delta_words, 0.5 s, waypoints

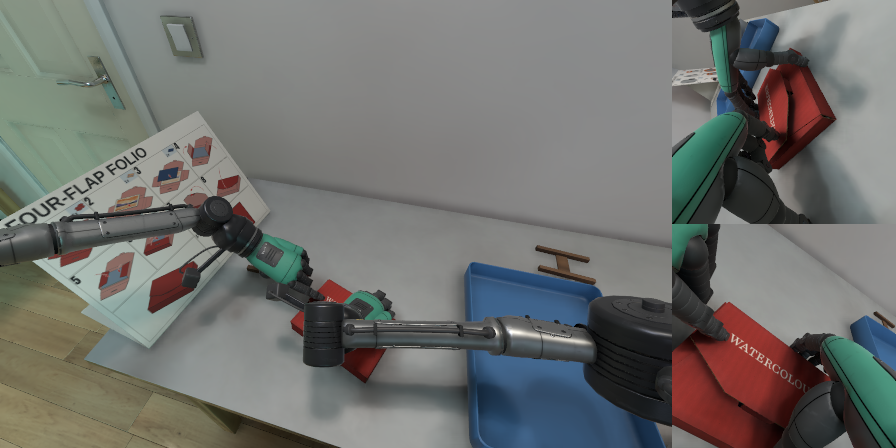R 33 536 264, 1 100 2, 58 -2 81, 96, tips 15 -20 118, 21 115 119, 4 115 121, -13 114 117, -28 106 101. L -84 520 352, 26 94 24, -85 10 52, 68, tips 15 9 124, 14 -104 124, 6 -43 74, -10 -40 66, -19 -34 61. Base. Head 4 38. Camera 1316, -1 70 72, 100 1 0

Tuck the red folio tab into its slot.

R right 1 down 4 away 1 tipaway 0t500490494i500509492m500510493r500508494l500511491 L right 1 down 3 away 3 tipleft 1 close 1t500500500i500500500m500500500r500500499l500500500 B500500500
